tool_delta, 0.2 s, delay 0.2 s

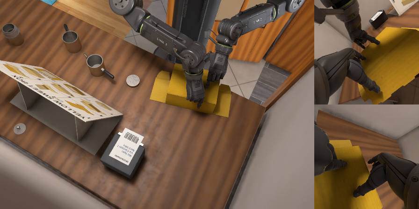R 167 904 456, -7 98 20, 32 21 -92, 61, tips 13 -10 103, 13 89 104, 5 37 62, -8 34 55, -18 33 50. L 234 906 532, -5 99 -15, 31 16 94, 59, tips 13 11 103, 13 -86 105, 5 -37 62, -9 -34 55, -18 -33 50. Base. Camera 1758, 2 91 42, 100 -3 0

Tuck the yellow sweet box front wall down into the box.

R501499501499500502501t500499500i500500500m500500500r500500500l500500500 L501500492503501500503t500500500i500492497m500500500r500500500l500500500 B500500500
